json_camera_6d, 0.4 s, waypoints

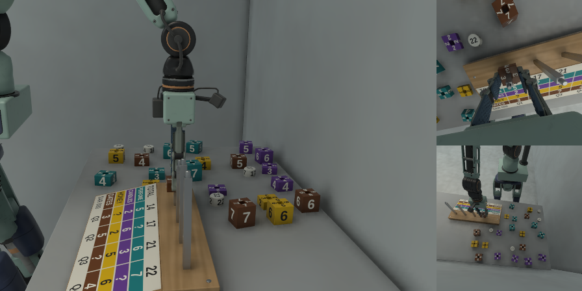R -87 65 843, -4 96 27, 16 27 -95, 43. Base. Camera 1197, 4 -96 -27
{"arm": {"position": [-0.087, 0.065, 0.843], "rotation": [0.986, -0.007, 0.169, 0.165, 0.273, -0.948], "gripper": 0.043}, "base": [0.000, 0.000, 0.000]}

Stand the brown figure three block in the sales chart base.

{"arm": {"position": [-0.088, 0.101, 0.853], "rotation": [0.986, -0.011, 0.168, 0.165, 0.271, -0.948], "gripper": 0.032}, "base": [0.000, 0.000, 0.000]}
